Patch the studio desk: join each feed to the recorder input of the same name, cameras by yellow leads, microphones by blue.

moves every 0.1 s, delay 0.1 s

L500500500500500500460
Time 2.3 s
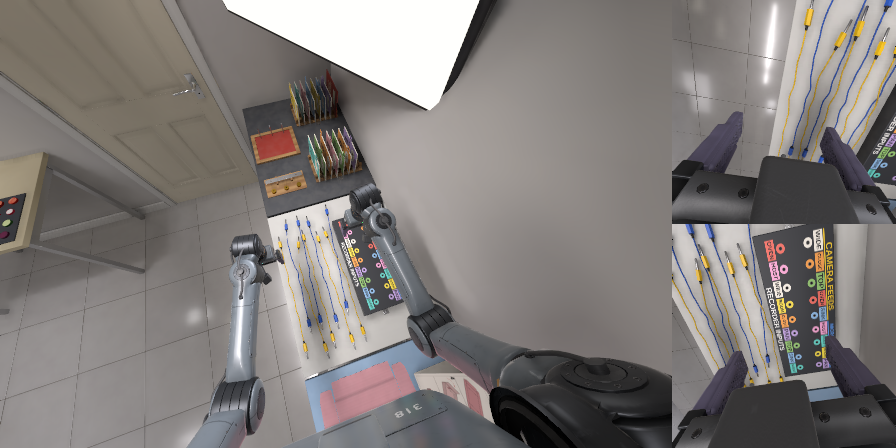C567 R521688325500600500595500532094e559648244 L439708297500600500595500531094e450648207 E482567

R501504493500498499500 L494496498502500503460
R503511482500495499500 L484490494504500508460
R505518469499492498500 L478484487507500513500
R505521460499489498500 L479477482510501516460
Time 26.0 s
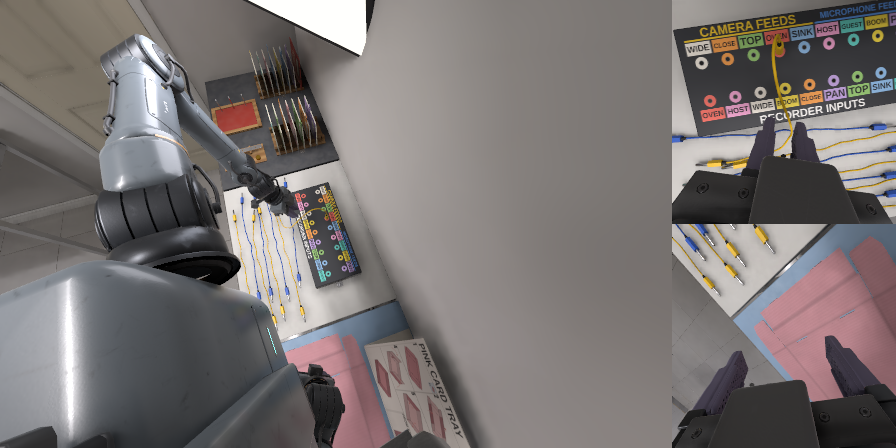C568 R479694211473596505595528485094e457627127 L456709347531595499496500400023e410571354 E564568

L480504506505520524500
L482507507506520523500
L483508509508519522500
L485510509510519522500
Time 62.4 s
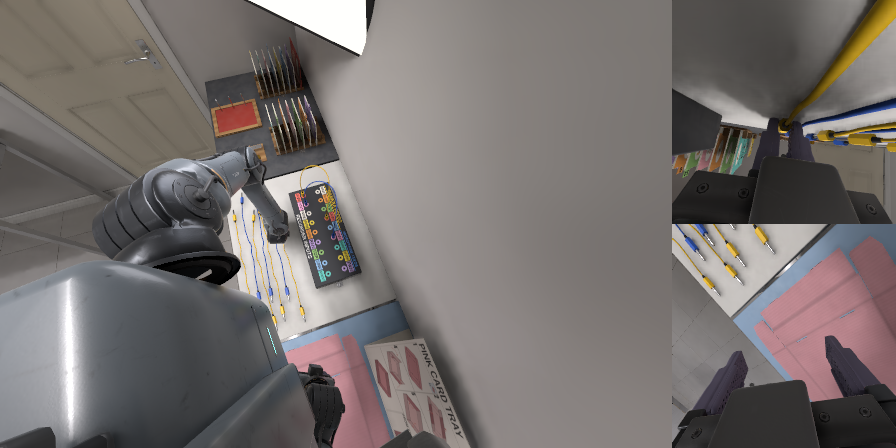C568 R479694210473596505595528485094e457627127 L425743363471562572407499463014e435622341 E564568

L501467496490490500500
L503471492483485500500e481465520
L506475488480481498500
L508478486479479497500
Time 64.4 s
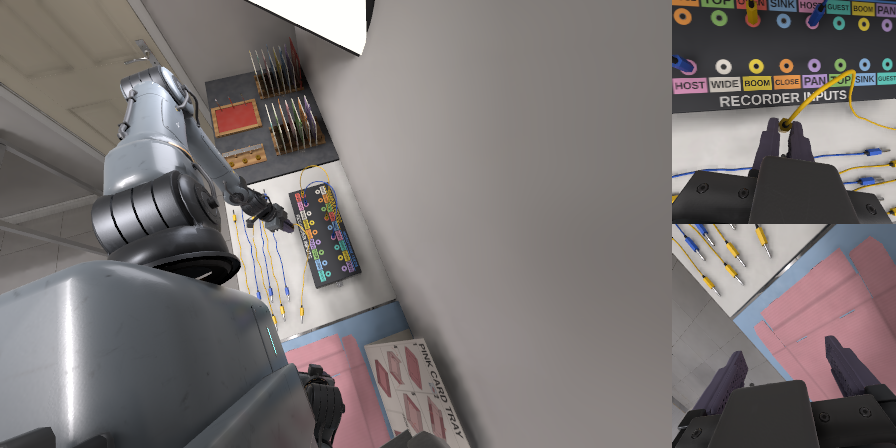C568 R479694211473596505595528485094e457627127 L454720333545589497513490401014e409583352 E564568

L543500502511484486500
L552501510507489491500
L554501516504494496500e514517499
L550501516e517510503
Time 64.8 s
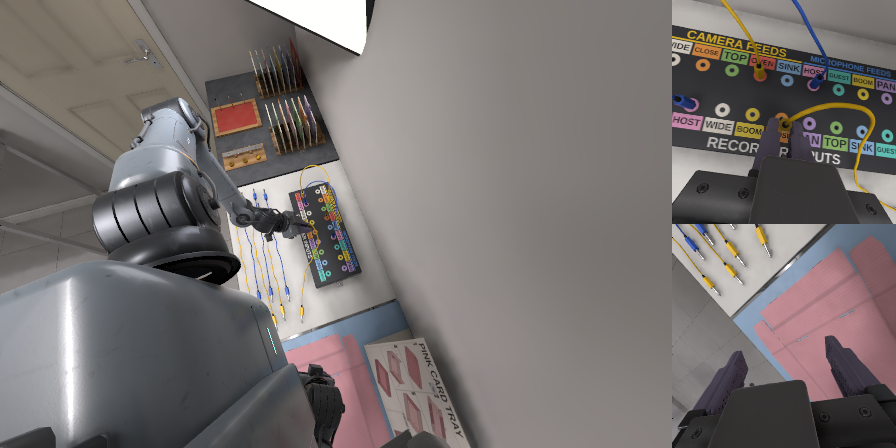C568 R479694211473596505595528485094e457627127 L474720335558579520533499406014e409597348 E564568

L540501514500500500500
L529501510
L518501506
L509501503
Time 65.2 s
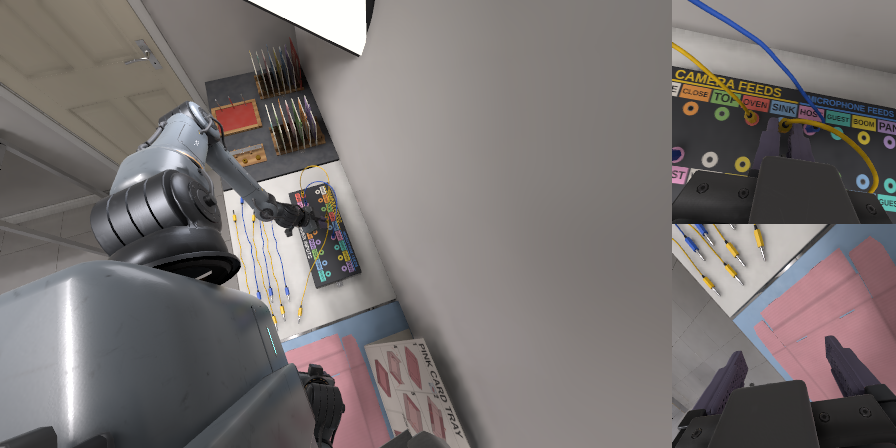C568 R479694211473596505595528485094e458627127 L490720341558579520533500406014e415601349 E564568

L504500501
hold
hold
hold
L500503499
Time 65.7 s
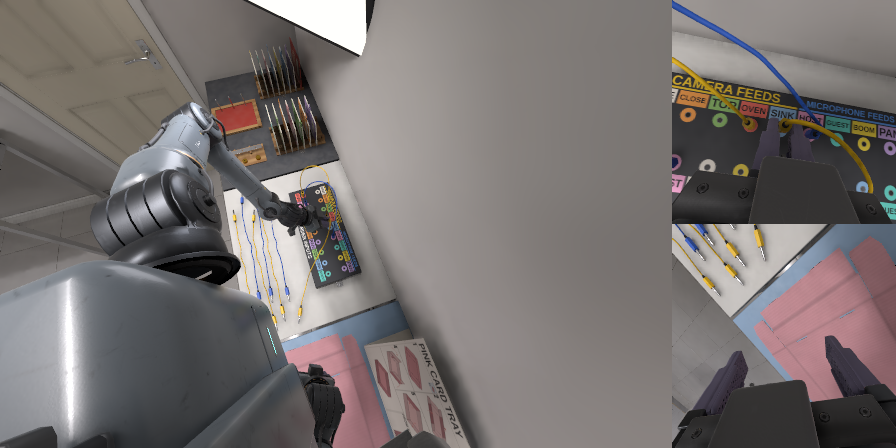C568 R479694211473596505595528485094e457627127 L491721341558579520533500406014e416602349 E564568

L500506499499500500500
L500509499
L499510500
L499510500
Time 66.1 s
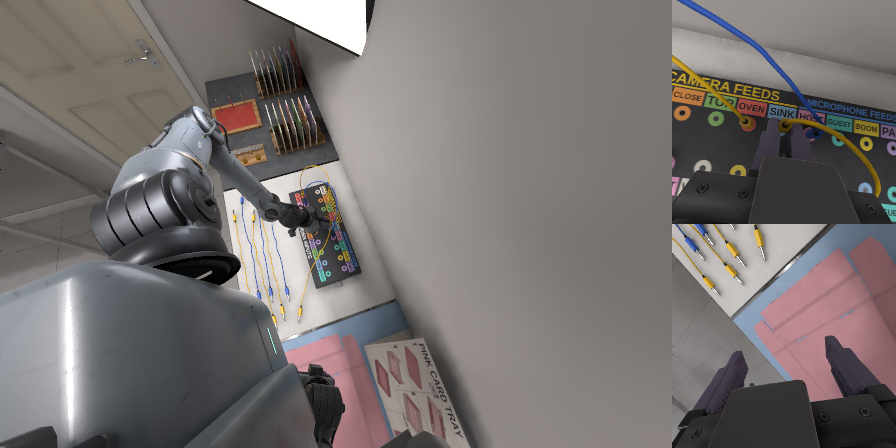C568 R479694211473596505595528485094e457627127 L491724341558579520533499406014e416603348 E564568

L500511500
L500511500
L500511500
L500512499
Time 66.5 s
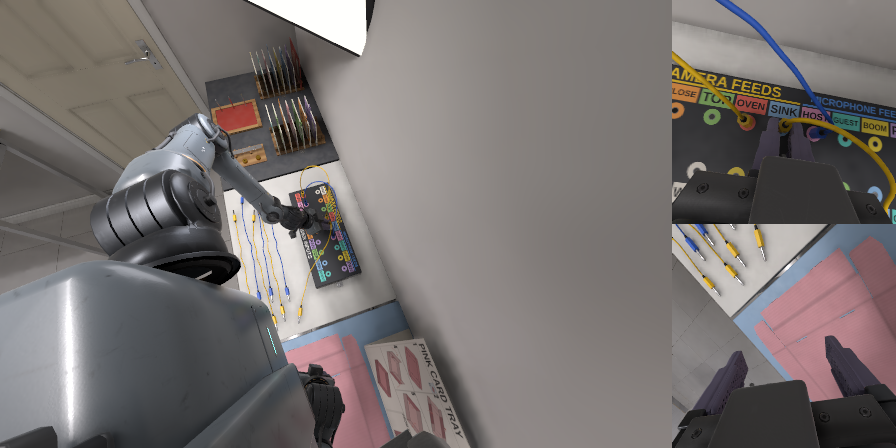C568 R479694211473596505595528485094e458627127 L491728341558579520533499406014e417607347 E564568

L500511499
L499514499
L499515499
L499515499
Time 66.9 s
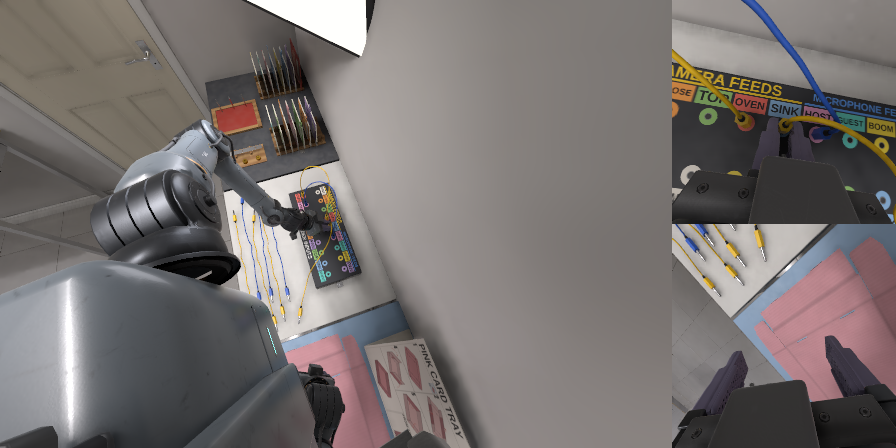C568 R479694211473596505595528485094e458627127 L491732341559578520533499406015e418611345 E564568

L499512499
L499509499
hold
L499509499
hold
L499508499499500502500
L499504499499500501500
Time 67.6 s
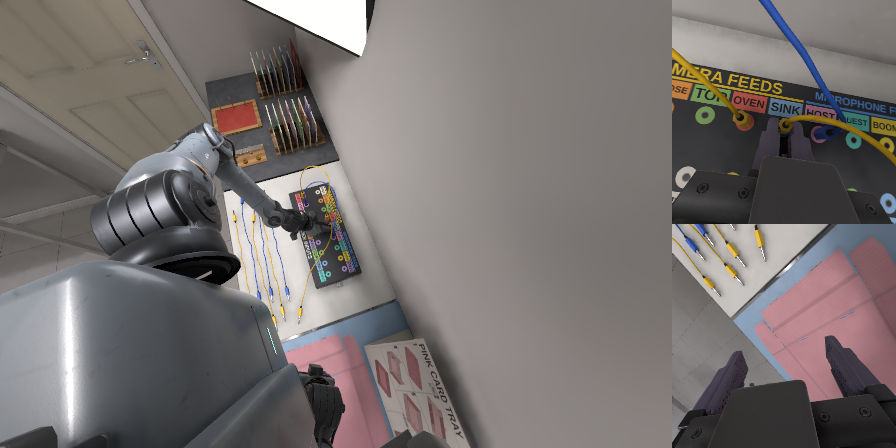C568 R479694211473596505595528485094e458627127 L491732341560578520533499406014e418612344 E564568

L499500499500500500510
L500499499500500500509
hold
L500499500
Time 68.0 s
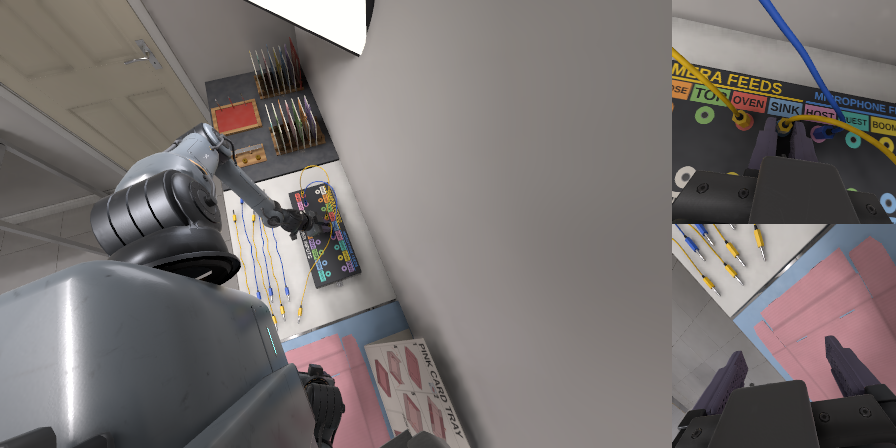C568 R479694211473596505595528485094e457627127 L491732341560577520533499406025e418612344 E564568

L498498500
L492488497
L483477494
L473467491499499502500
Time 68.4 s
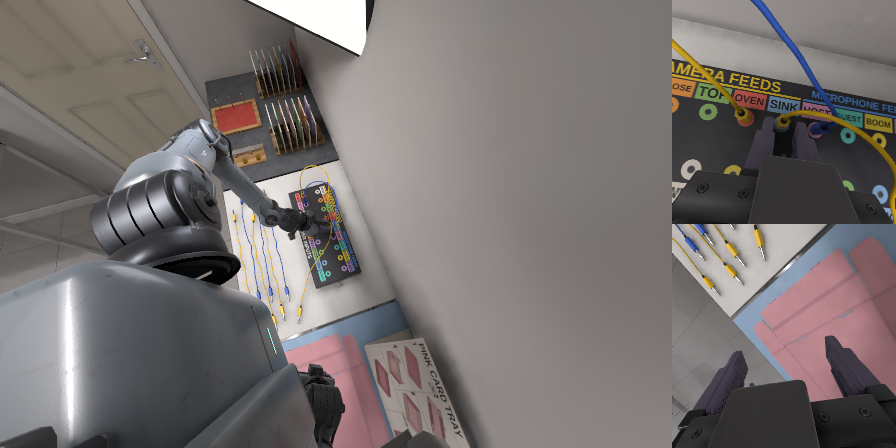C568 R479694211473596505595528485094e457627127 L489728340560578520533498406023e417609345 E564568

L466463486496497504500
L464467478490492508500
L465473469485487513500
L471482463481485516500
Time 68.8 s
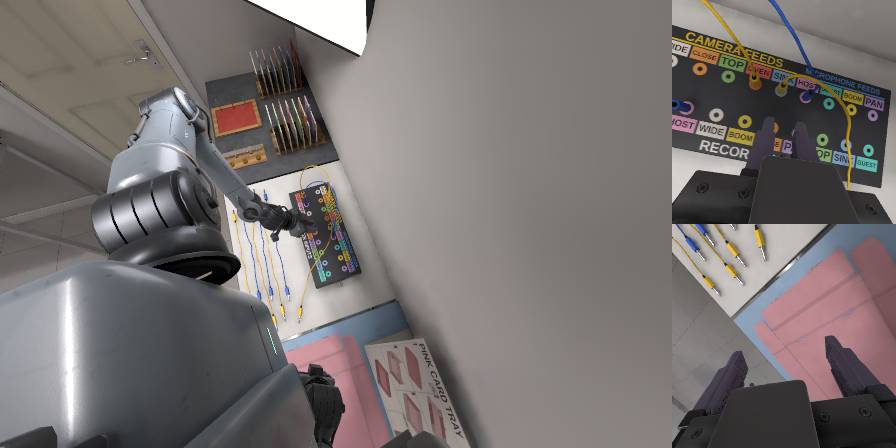C568 R479694211472596505595528485094e457627127 L474714332550585516542492409023e410593350 E564568

L477490461479486516500
L483497459478486516500
L487501458478486516500
L491506456478486516500
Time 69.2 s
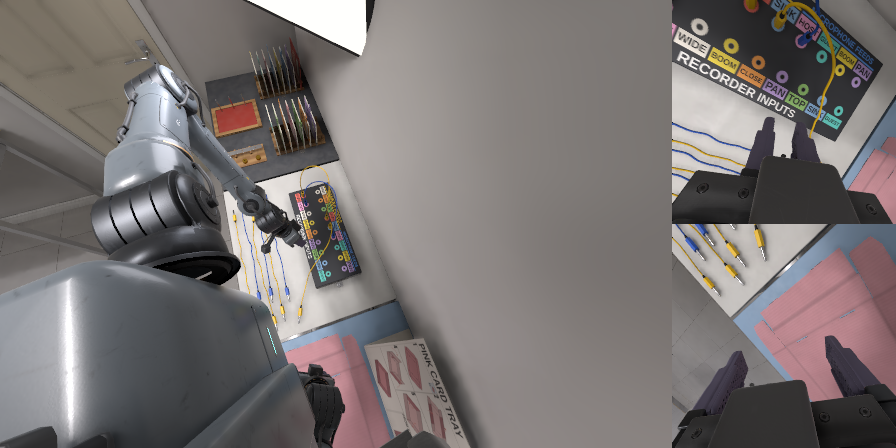C568 R479694211473596505595528485094e457627127 L465710314528596496563478426023e410584353 E564568

L493510456478487517500
L496513456479487518500e518532497
L498515457479486518500
L501518458479486518500
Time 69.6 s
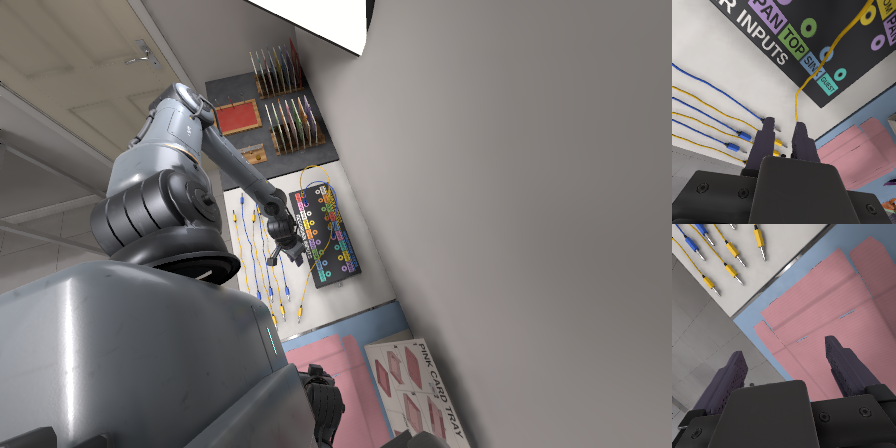C568 R479694211473596505595528485094e458627127 L463714295508595468582476448023e415593352 E564568

L501520460479486518500
L503521462480486517500
L504522465480486516500
L504523470481487514500
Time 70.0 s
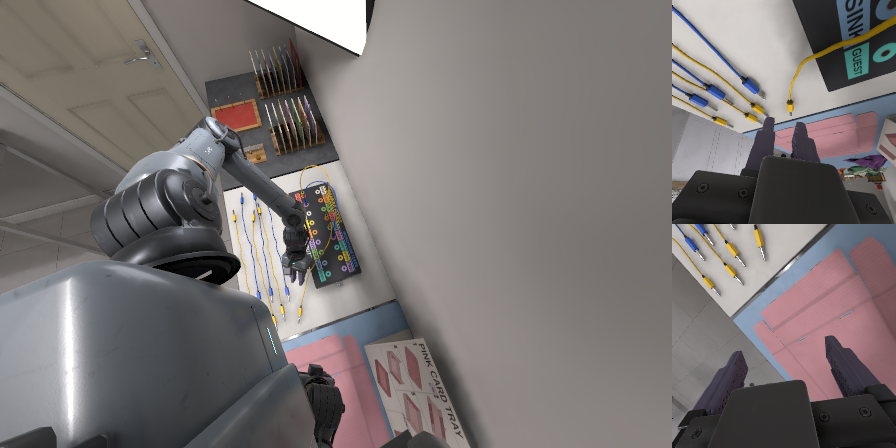C568 R479694211473596505595528485094e458627127 L463723278495580440596487474023e423610347 E564568

L503523476484488512500
L501521482488491509500
L500517487492494506500
L500510494496497503500
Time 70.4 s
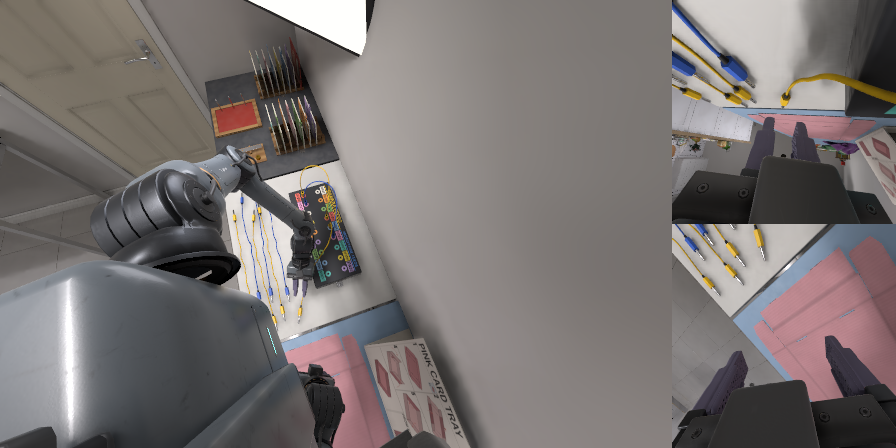C568 R479694211473596505595528485094e458627127 L465732268494563423600499491023e430624338 E564568

hold
hold
hold
L499505491500501499500
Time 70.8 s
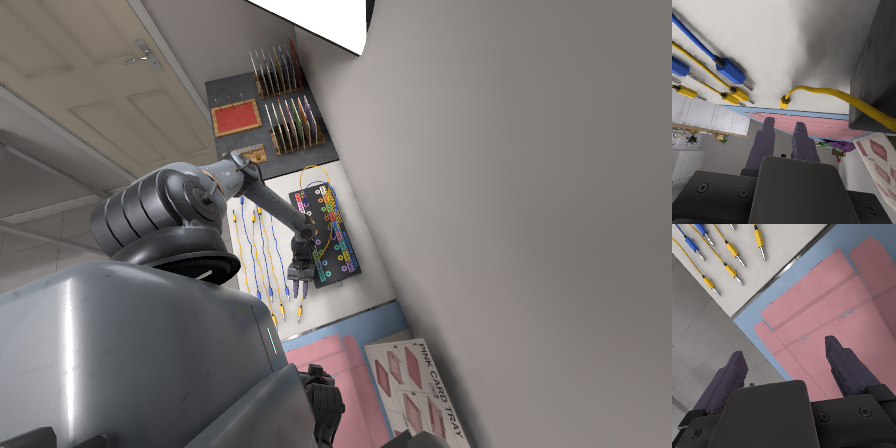C568 R479694211473596505595528485094e457627127 L465734267494562421600500493023e432627336 E564568

L498511481500502499500
L498515476500502500500
L499516477
L498516482
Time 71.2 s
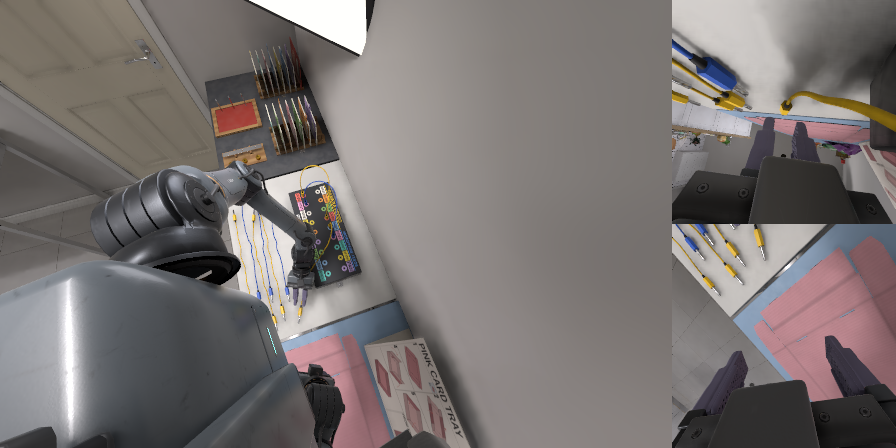C568 R479694211473596505595528485094e457627127 L464739259493561421600500491023e434631332 E564568

L498515486
L499512492
L500509496
L500505499
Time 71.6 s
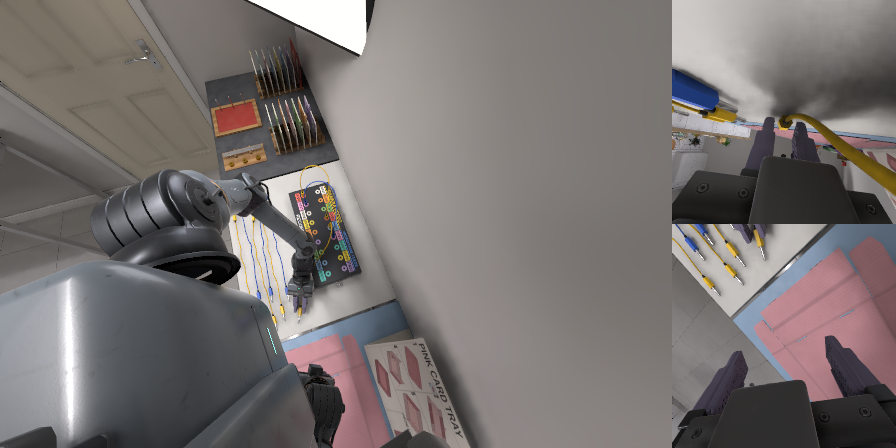C568 R479694211473596505595528485094e457627127 L464745254493561421600500491023e437636325 E564568

hold
L500502499501500500476
hold
hold
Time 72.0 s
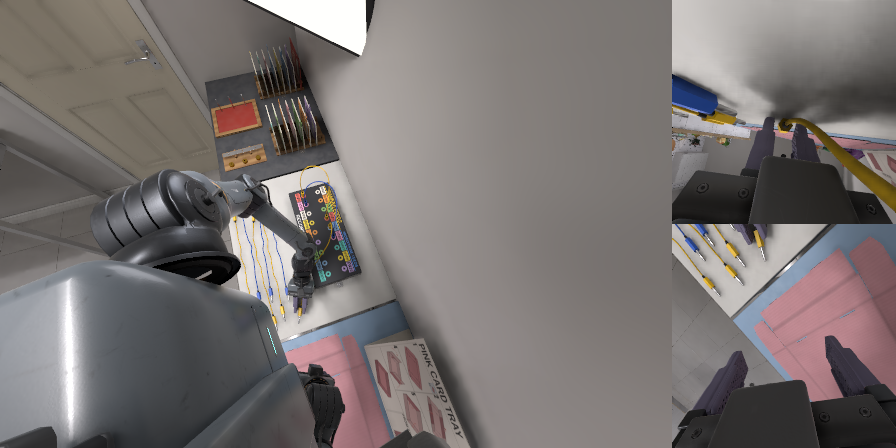C568 R479694211473596505595528485094e457627127 L464745254493562422600500491023e437636325 E564568

hold
hold
hold
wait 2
L500487500501501499500e494491512
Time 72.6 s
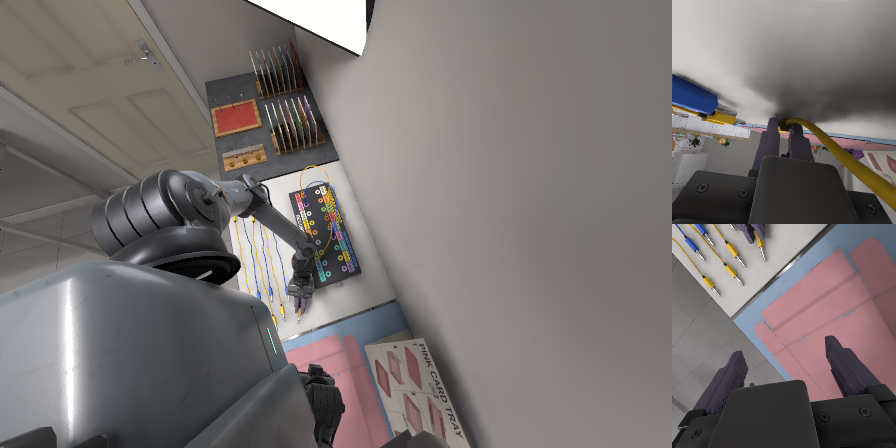C568 R479694211473596505595528485094e457627127 L464745254493562422600500491015e437636325 E564568

L499472502504502497500e485481522
L498465507511505493500
L498466509517509488500
L500471511520510485500
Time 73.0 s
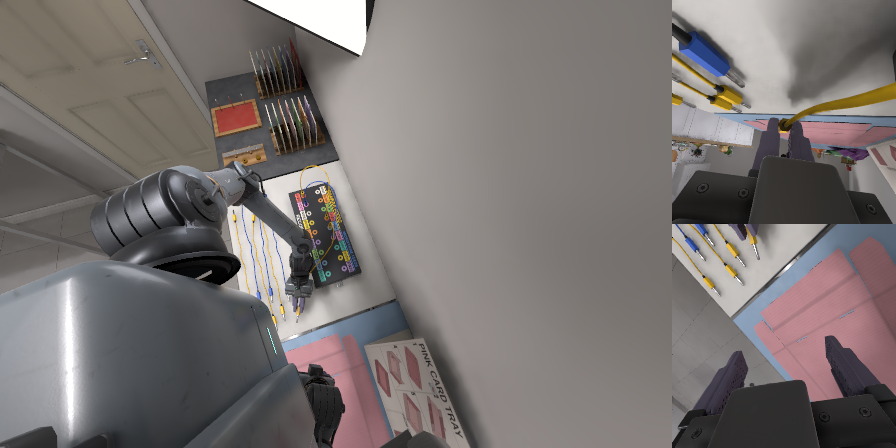C568 R479694211472596505595528485094e457627127 L463736255493569428599496486014e431629333 E564568

L501476514521510484500
L501481517522509483500
L502486519523509483500
L503490522524508484500
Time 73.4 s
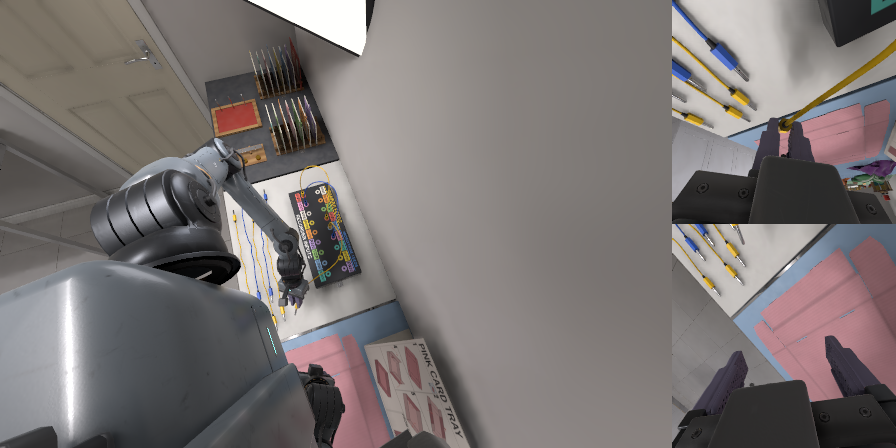C568 R479694211473596505595528485094e457627127 L463725261503589454593480468014e421618340 E564568

L506492524525508484500
L507494524524508486500
L507496524523507488500
L509497524523507489500e485515480
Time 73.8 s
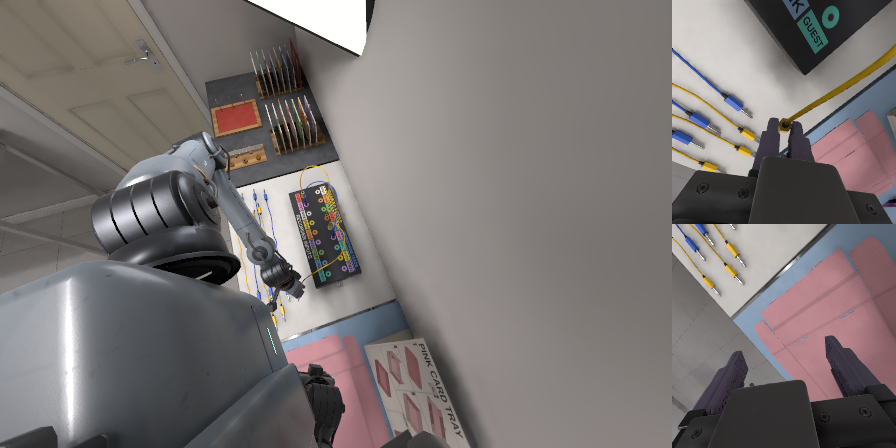C568 R479694211472596505595528485094e457627127 L466720272522597490581476446014e413615339 E564568

L511499526525508490500e481523469
L513501529526509490500e487527466
L518501531527510489500e497527470
L524500533525509489500
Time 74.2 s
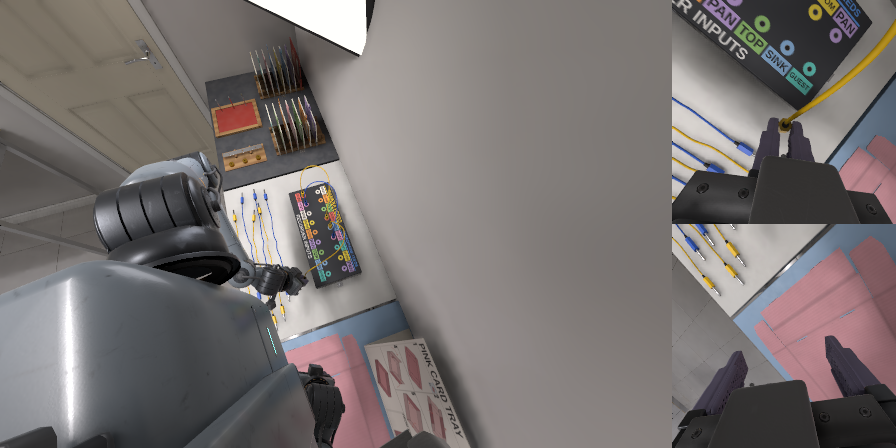C568 R479694211472596505595528485094e457627127 L470719282534592517572486432014e408622330 E564568

L528500532520508491500
L530501529513506494500
L528503523
L521503516
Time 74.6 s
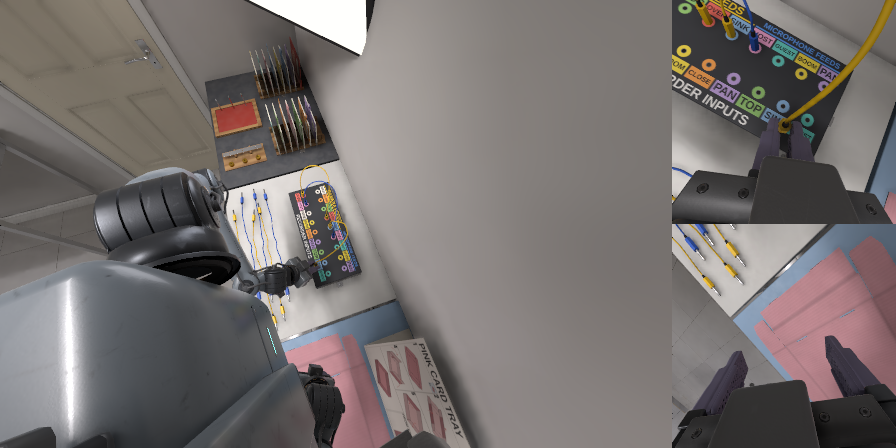C568 R479694211473596505595528485094e457627127 L481719296548579538562499422014e411628325 E564568

L512502509
L505501504
hold
hold
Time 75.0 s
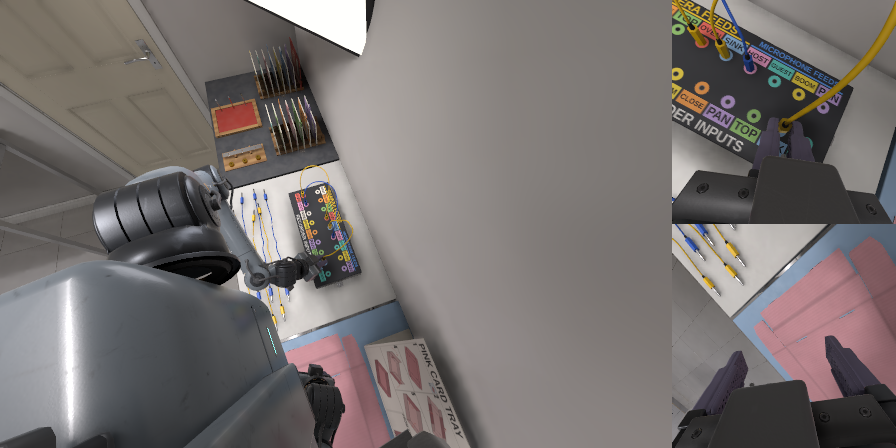C568 R479694211473596505595528485094e457627127 L487720301549579538562500421014e414628327 E564568

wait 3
L500503499501500501500
L500507499502500501500
L500509500
L499510501e505504498
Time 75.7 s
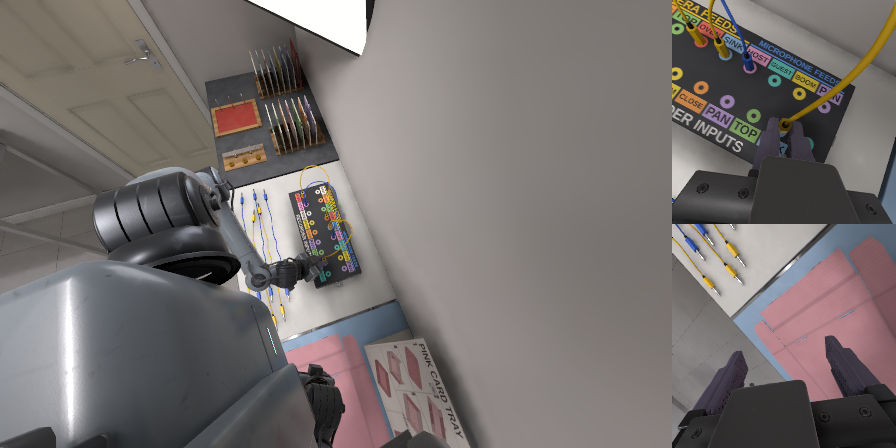C568 R479694211473596505595528485094e457627127 L487722301548578539562501421014e414629325 E564568

L500510500
L501511500
L500512500
L500511500
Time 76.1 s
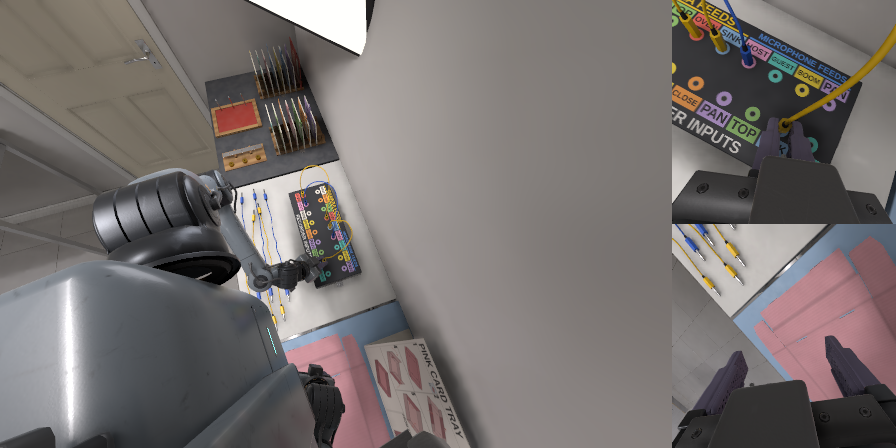C568 R479694211473596505595528485094e457627127 L487726301548578540562502422014e416631324 E564568

L500511500500500501500
L500511500
L500514500
L499515500
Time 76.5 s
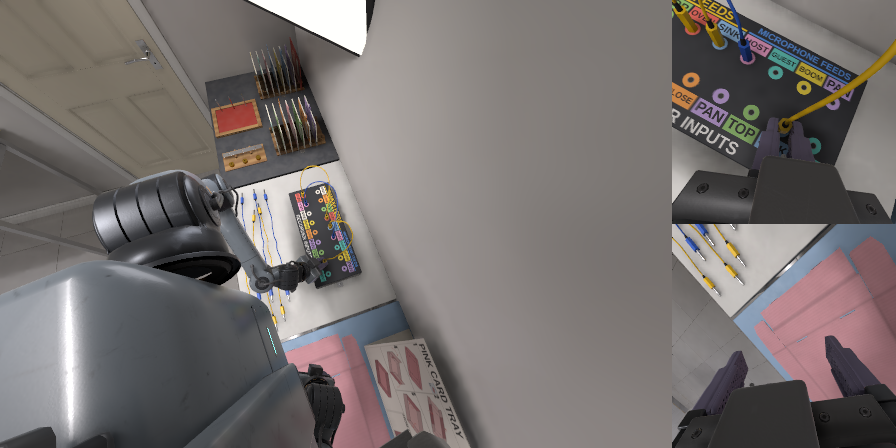C568 R479694211473596505595528485094e457627127 L487729301549578540562502422015e416632322 E564568

L499514500
L499512500
L499510500
hold
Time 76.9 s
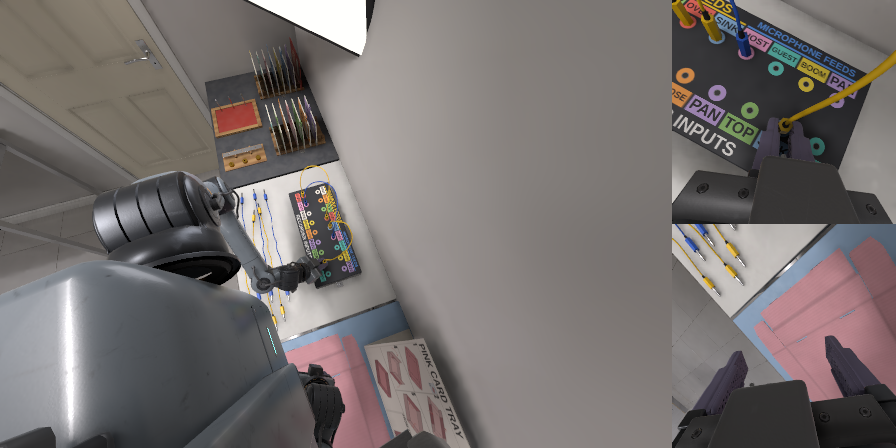C568 R479694211473596505595528485094e457627127 L487732301549577540562501422015e417633321 E564568

hold
L500504500500500501500
L500501500500500500510
L500500500500500500509
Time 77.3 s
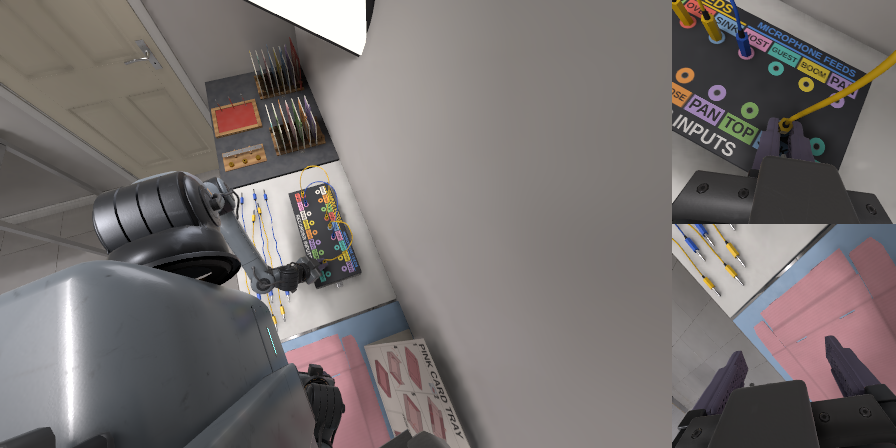C568 R479694211473596505595528485094e457627127 L487732301549577541562501422014e417633321 E564568

hold
hold
hold
hold
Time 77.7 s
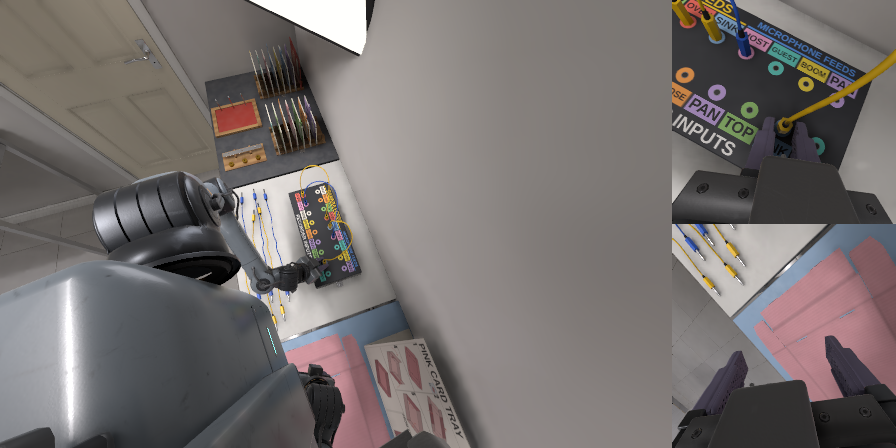C568 R479694211473596505595528485094e457627127 L487732301549577541562501422023e417633321 E564568

L499498500
L494488495
L487478489e493493504
L480472485497498502500
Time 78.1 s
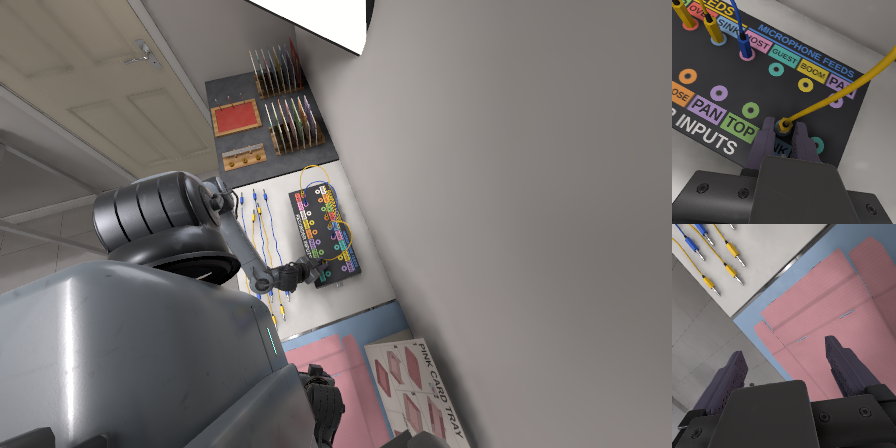C568 R479694211473596505595528485094e457627127 L486730300549577541562501422023e416633321 E564568

L476471484493495503500
L476479486486491506500
L477490489480488508503
L480496494477487508500
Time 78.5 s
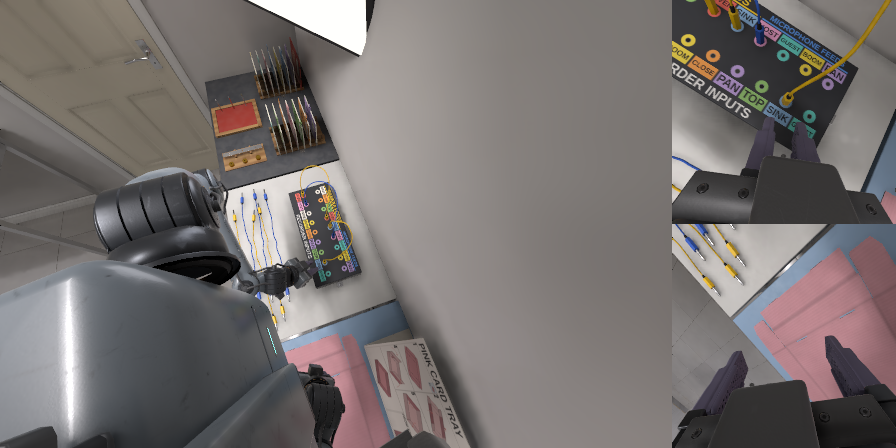C568 R478694211472596505595528485094e457627127 L476719293542584534568496427023e410627326 E564568

L479499495476487508500
L479501496477488507500
L478503496477489507500
L477506496476488508500
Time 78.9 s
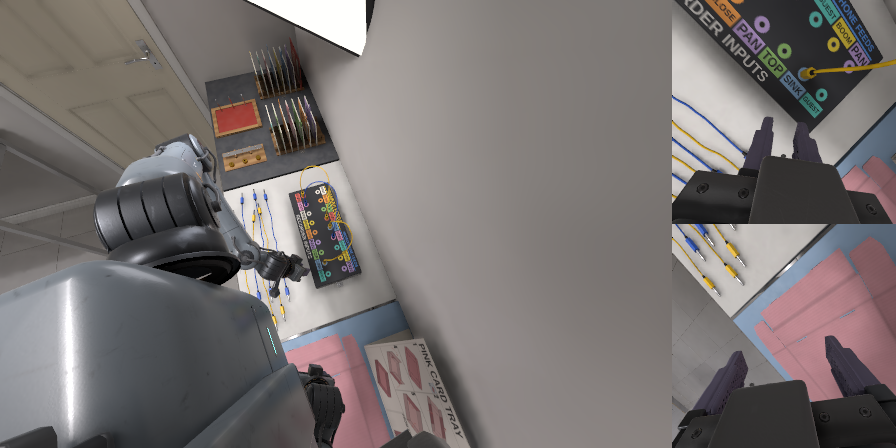C568 R479694211473596505595528485094e457627127 L468718291529595511582481445026e407611339 E564568

L477507498475488509500
L477508499474488510500
L478509499474488511500
L479511499475488511500
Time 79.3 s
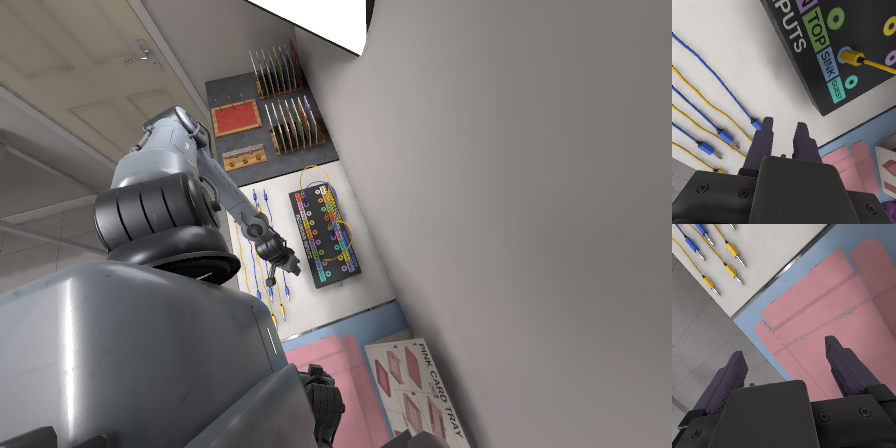C568 R479694211473596505595528485094e457627127 L458721289518596479592476469026e408600346 E564568

L481512499475487511500
L483513499475487511500
L486513499476487511500
L489514498478488509500
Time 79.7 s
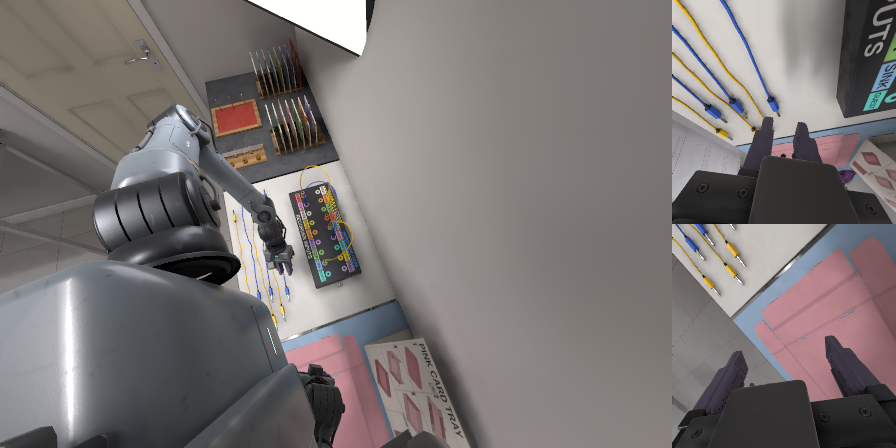C568 R479694211473596505595528485094e457627127 L450726289511584447599484495026e410602346 E564568

L492515497480489507500
L495514496484491506500e512524490
L498513495488493504500
L500509497493496502500
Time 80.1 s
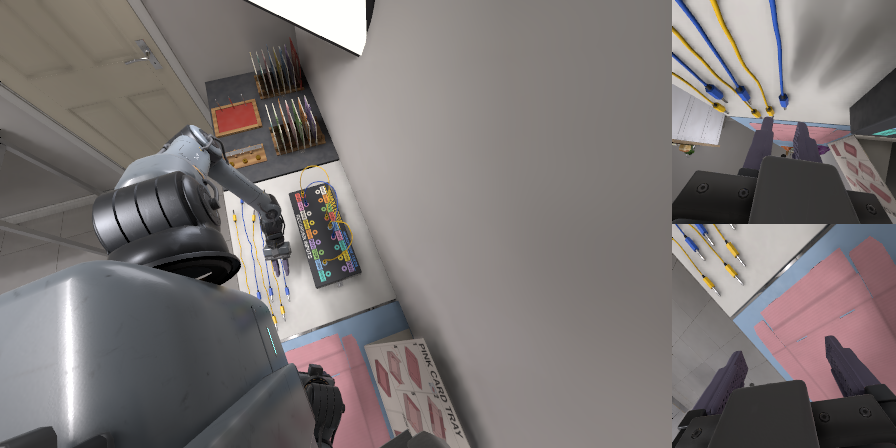C568 R479694211473596505595528485094e458627127 L446732288513566426599497515026e414612341 E564568

hold
hold
hold
L501505491
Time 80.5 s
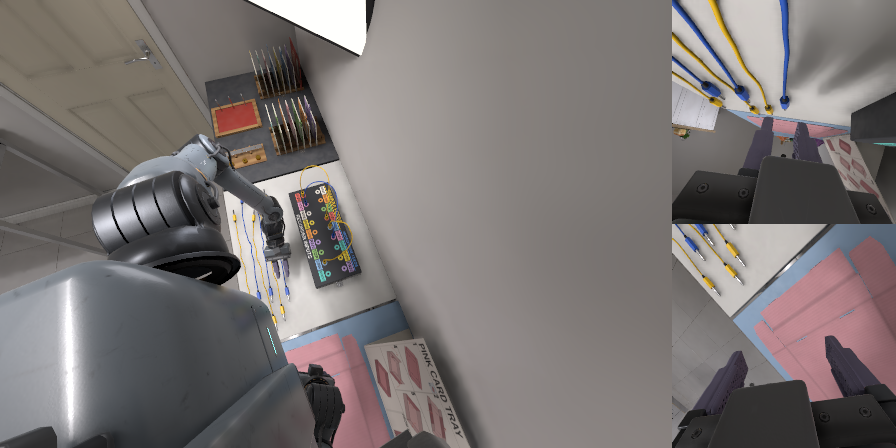C568 R479694211473596505595528485094e457627127 L446734287515562423598500519026e416616340 E564568

L503510482500501500500
L504514476500502500500
L504516477
L503517481
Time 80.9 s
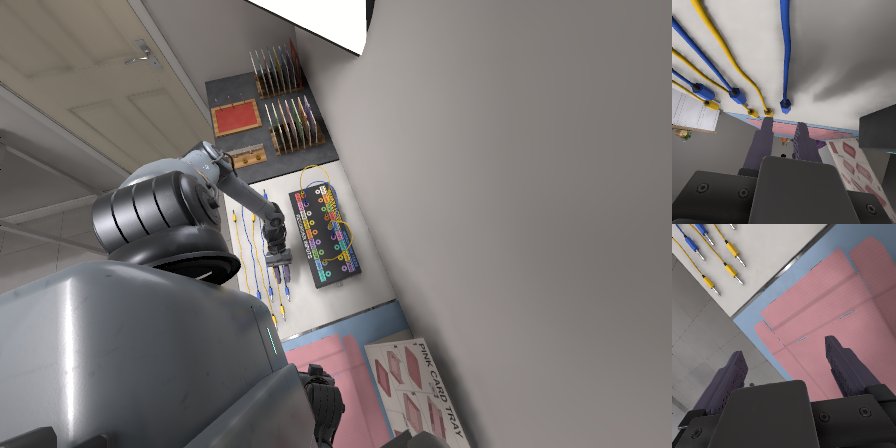C568 R479694211473596505595528485094e457627127 L447738280514562423599500517026e417620337 E564568

L501515487
L502512492
L501509496
hold
